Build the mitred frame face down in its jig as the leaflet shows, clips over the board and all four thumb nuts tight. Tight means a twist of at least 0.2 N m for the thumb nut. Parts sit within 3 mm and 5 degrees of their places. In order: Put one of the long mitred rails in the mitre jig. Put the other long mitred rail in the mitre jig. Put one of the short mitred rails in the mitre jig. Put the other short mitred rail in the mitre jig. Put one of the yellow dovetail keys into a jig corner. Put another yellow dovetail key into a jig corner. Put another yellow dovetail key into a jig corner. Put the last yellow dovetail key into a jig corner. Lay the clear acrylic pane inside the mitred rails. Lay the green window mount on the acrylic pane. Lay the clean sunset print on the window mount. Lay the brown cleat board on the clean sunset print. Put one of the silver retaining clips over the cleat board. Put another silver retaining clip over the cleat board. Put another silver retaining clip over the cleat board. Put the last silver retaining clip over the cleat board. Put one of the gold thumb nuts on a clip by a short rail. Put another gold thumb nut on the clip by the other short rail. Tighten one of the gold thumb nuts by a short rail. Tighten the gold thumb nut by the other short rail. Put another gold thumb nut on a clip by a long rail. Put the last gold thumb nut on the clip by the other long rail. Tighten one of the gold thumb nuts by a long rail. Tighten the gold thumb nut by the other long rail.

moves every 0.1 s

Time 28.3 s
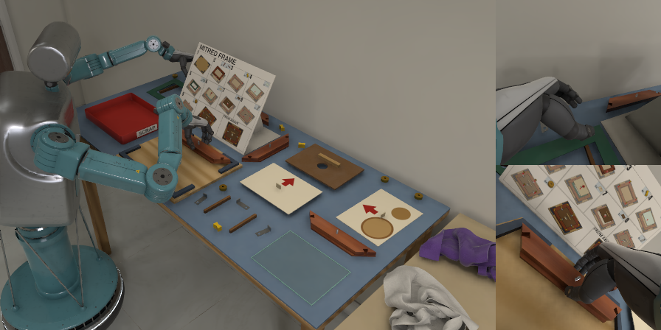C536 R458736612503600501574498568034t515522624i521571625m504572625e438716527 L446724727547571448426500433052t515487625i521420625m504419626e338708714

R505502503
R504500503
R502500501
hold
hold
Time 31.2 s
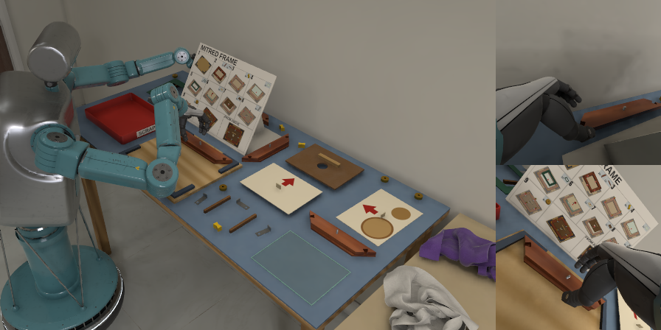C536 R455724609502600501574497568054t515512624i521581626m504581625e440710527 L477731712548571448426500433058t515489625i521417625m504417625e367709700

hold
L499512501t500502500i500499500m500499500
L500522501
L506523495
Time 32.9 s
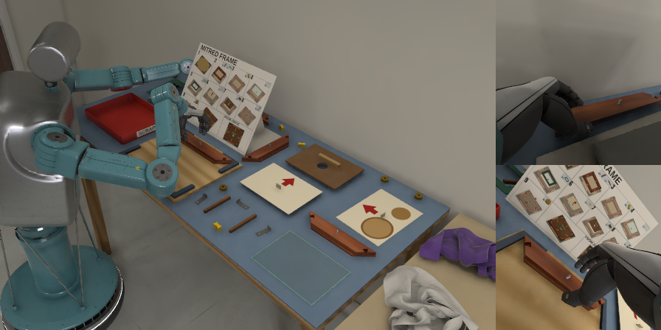C536 R455724609502600501574497568054t515512624i521581626m504581625e440710527 L483740706548571448426500433041t515479625i521427625m504419625e373712695

Lt500497499i500502499m500501500
Lt500490498i500507499m500503500
Lt501485496i500513497m500506499
Lt501484496
Lt501483496i499513497m500506499
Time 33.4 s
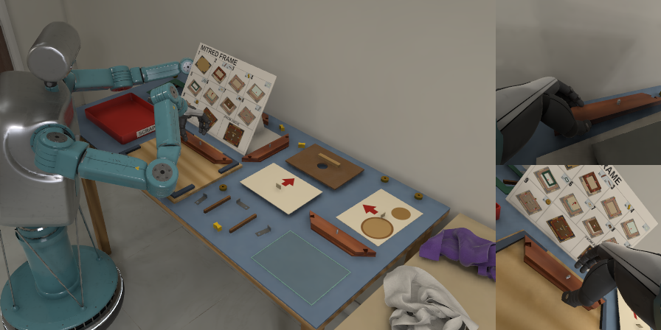C536 R455724609502600501574497568054t515512624i521581626m504581625e440710527 L483739706548570448426500433033t515475624i522431625m504423625e373712695

Lt501484496
hold
hold
L492502508
L484501517
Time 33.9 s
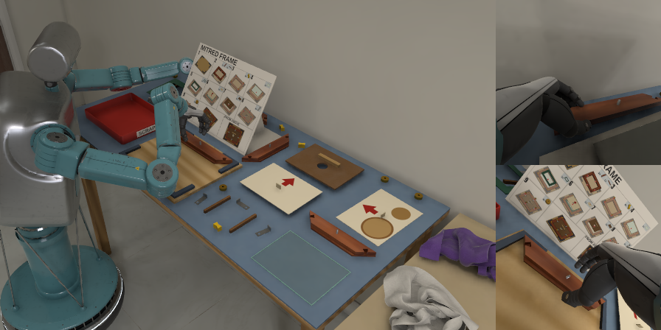C536 R455724609502600501574497568054t515512624i521581626m504581625e440710527 L482739708548570448426500433033t515475623i522431625m504423625e372713696

L477501525e481500516
L475501527e479499516
L474501528
L473501528
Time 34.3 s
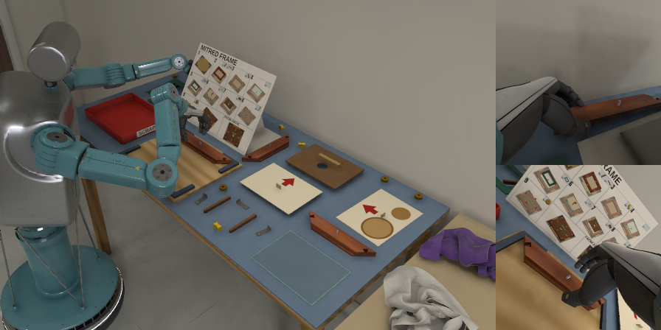C536 R455724609502600502574497568054t515512624i521581626m504581625e440710527 L471739719548571448426500433033t515475623i522431625m504423625e363713702

L473501529
L473501529
L473501528
L474501527
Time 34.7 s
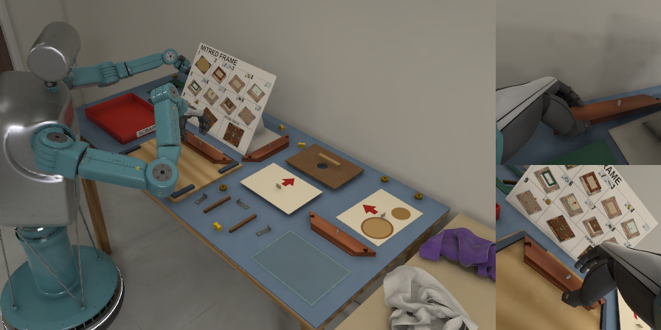C536 R455724609502600502574497568054t515512624i521581626m504581625e440710527 L460739730548570448426500433033t514475623i521431625m504423625e356713706

L478501524
L483501519500500500500
L491501510t503485497m500506499
L496501504
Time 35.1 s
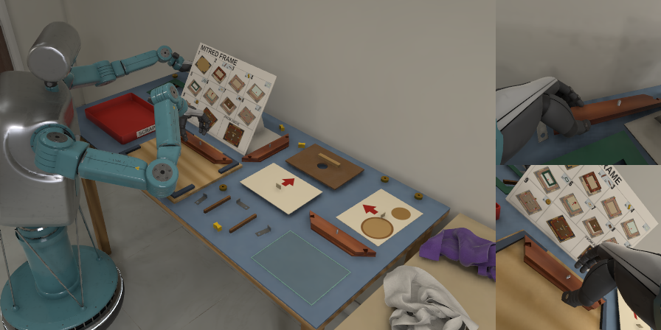C536 R455724609502600501574497568054t515512624i521581626m504581625e440710527 L454739736548570448426501433033t515474624i522430625m504423625e352713708

hold
hold
L501500501t502489498i499509498m500505499
Lt501496499i500503499m500502499
L502499501t500501500i500499500m500499500
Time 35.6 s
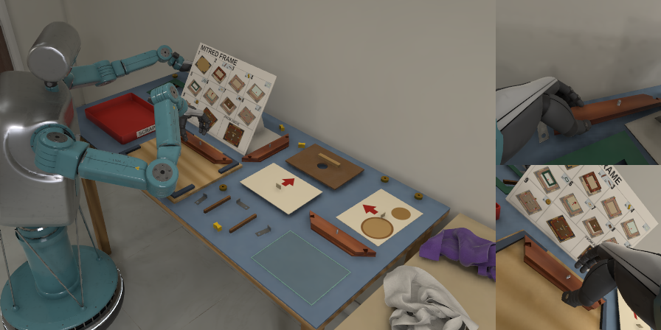C536 R455724609502600501574497568054t515512624i521581626m504581625e440710527 L454739737548571448426500433034t515475624i522430625m504423625e352713708

L503499499501500501500t500501500i500498500m500498500
L508498492506500505500t500502500i500497500m500497500
L513498485511501510500t500502500i500497500m500497500
L517498481513501512500t500507500i500492500m500494500
